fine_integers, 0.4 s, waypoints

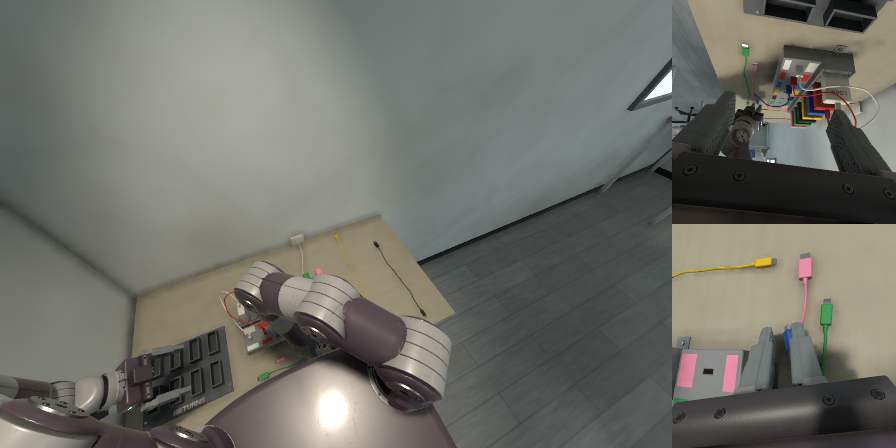R 289 -190 28, 27 -66 -70, -96 -20 -19, 18. L 298 281 192, 15 -67 -73, 99 8 13, 94. Base. Camera 14 -29 914, 61 -26 -75, -39 -92 0
28914,-18966,2799,19591,-17272,9921,1774,29789,28099,19247,17104,17660,-5261,9400,0,0,0

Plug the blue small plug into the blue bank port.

28829,-19163,1608,19576,-17454,10034,1774,29801,28153,19220,17097,17659,-5270,9400,13,7,0
